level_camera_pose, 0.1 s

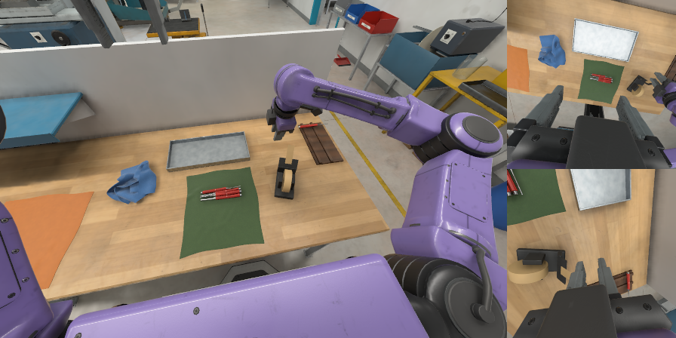R 81 407 435, -5 96 28, -16 -28 95, 24. L -227 119 390, 0 100 0, 99 0 17, 94. Base. Head -10 55. Camera 576, 0 82 57, 100 0 0
R520602359495596528484472595024 L443530348500600500599500517094 B500500500 E500500

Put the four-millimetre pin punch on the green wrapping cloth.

R535602371495596528484471594024 L443530347
